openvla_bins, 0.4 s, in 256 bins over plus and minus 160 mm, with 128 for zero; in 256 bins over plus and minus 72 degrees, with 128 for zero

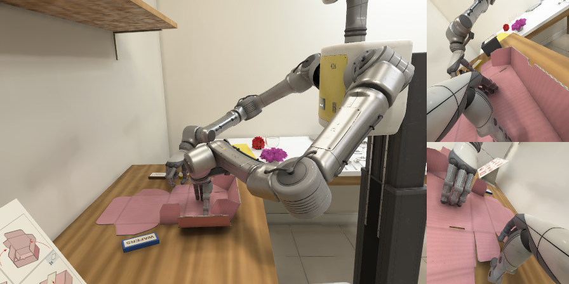R -146 178 1242, -5 99 10, -58 5 -81, 25, tips 15 21 123, 17 77 123, 7 47 80, -11 43 71. L -24 220 1052, 7 96 28, 10 27 -96, 104, tips 9 9 133, 25 -113 135, 7 -111 135, -11 -114 131. Base. Camera 489, -5 -97 -25

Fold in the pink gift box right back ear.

128 136 137 128 128 128 47 128 129 128 128 128 128 128 128 128 128 128 128 128 128 128 128 128 128 248 128 128 128 128 128 128 127 125 128 128 128 128 128 128 128
